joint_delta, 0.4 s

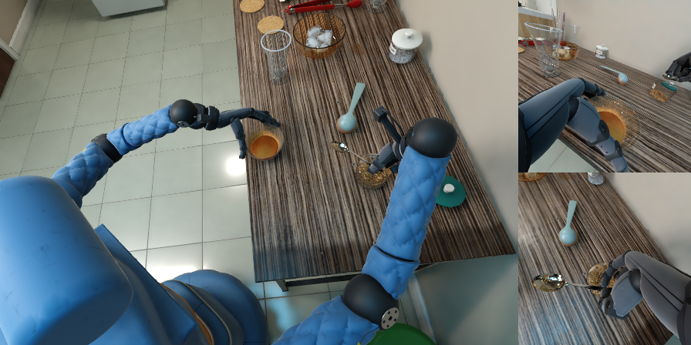R joints 92 21 -33 63 52 -108 41, 714 -215 92, -39 34 -86, 87 -16 -46, 0, tips 17 35 108, 24 52 109, 6 44 65, -13 42 58. L joints 63 39 -42 111 56 -55 69, 640 81 48, 0 -77 -64, -100 0 -1, 96, tips 18 30 112, 29 -107 123, 6 -105 125, -17 -102 121. Torso joints 131. Camera 345 -272 741, 27 37 -89, 64 -76 -13

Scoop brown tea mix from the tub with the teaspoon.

R492496414617565508677500t502504498i500498499m500500500r500500500 L499500499501498501501500t499496502i500506502m500500500r500500500 T499
